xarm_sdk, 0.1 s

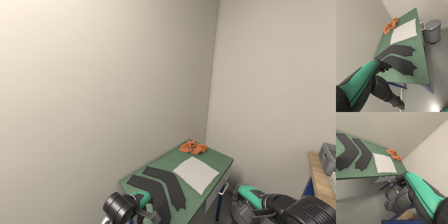R 421 -146 1041, 9 2 -100, 96 26 9, 44, tips 15 17 124, 21 76 125, 4 76 125, -12 77 122, -27 79 109. L 380 200 942, 0 0 -100, -100 0 0, 96, tips 15 12 123, 21 -106 124, 4 -106 125, -13 -107 122, -28 -104 102. Base. Head 15 15. Camera 99 24 1477, 92 25 -28, 26 -96 -1
right.set_servo_cartesian([421.4, -146.4, 1041.2, 174.8, 0.0, 105.0])
right.set_gripper_position(389)
right.move_thumb(15.2, 17.3, 124.1)
right.move_index(21.0, 76.2, 125.3)
right.move_middle(4.0, 76.3, 125.1)
right.move_ring(-12.4, 77.1, 121.8)
right.move_little(-27.3, 79.0, 109.2)
left.set_servo_cartesian([379.8, 200.0, 942.1, 180.0, 0.0, -90.0])
left.set_gripper_position(850)
left.move_thumb(15.0, 12.0, 123.1)
left.move_index(21.1, -105.7, 124.2)
left.move_middle(4.0, -106.2, 125.3)
left.move_ring(-12.6, -106.9, 121.5)
left.move_little(-28.2, -104.4, 102.2)
base.move(0.0, 0.0, 0.0)
head.move(15.3, 15.3)

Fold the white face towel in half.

right.set_servo_cartesian([422.6, -146.2, 1040.7, 174.8, 0.0, 105.1])
right.move_thumb(15.3, 16.8, 124.2)
right.move_index(20.9, 76.6, 125.4)
right.move_middle(4.1, 76.5, 125.2)
right.move_ring(-12.5, 77.3, 121.7)
right.move_little(-27.3, 78.8, 109.2)
left.set_servo_cartesian([381.0, 200.2, 941.6, 179.9, 0.0, -90.0])
base.move(36.3, -49.1, 6.3)
